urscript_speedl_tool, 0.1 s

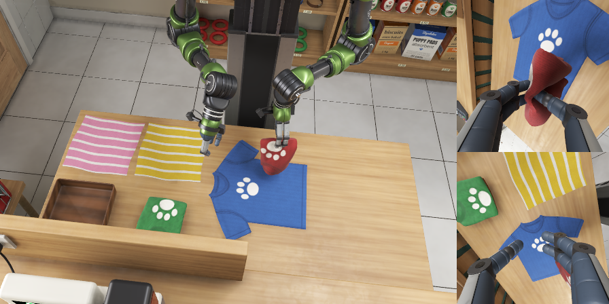R -17 1123 773, 0 100 1, 40 0 92, 29, tips 0 -24 146, 12 22 147, -12 22 147. L 216 1148 812, 4 87 -49, -7 50 87, 1, tips 0 8 143, 12 -11 146, -12 -9 145. Base. Camera 1356, 3 83 56, 100 -4 0

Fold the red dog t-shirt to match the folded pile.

speedl(in_tool([0.000, 0.000, 0.000, 0.00, 0.00, 0.00]), a=5) # right
rq_move(197) # right
set_thumb([0.000, 0.000, 0.000]) # right
set_index([0.000, 0.000, 0.000]) # right
set_middle([0.000, 0.000, 0.000]) # right
speedl(in_tool([0.000, 0.000, 0.000, 0.00, 0.00, 0.00]), a=5) # left
rq_move(255) # left
set_thumb([0.000, 0.000, 0.000]) # left
set_index([0.000, 0.000, 0.000]) # left
set_middle([0.000, 0.000, 0.000]) # left
set_base([-0.011, 0.294, 0.00])
